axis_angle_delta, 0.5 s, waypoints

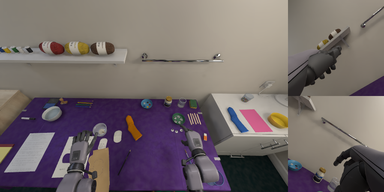R 449 -274 268, 60 3 -80, 80 -12 59, 54, tips 15 -2 125, 25 91 126, 5 44 74, -11 40 66, -27 37 59. L 458 270 303, 71 0 -71, -71 0 -71, 0, tips 64 -96 79, 24 -81 105, 5 -84 111, -14 -78 106, -33 -68 91. Base. Head -6 50. Camera 237 -8 917, 64 -7 -77, -11 -99 0

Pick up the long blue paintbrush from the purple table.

right position: -1.9 -1.4 -5.7; rotation: 0.47 0.70 -0.54 21.1; gripper: 2.5; thumb: 0.0 2.2 -1.6; index: -0.2 -2.1 -1.6; middle: 0.0 0.0 0.1; ring: 0.0 0.0 0.0; little: 0.0 0.0 0.0
left position: 0.0 0.0 0.0; thumb: 0.0 0.0 0.0; index: 0.0 -0.1 0.0; middle: 0.0 0.0 0.0; ring: 0.0 0.0 0.0; little: 0.0 0.0 0.0
head: 0.1 0.0
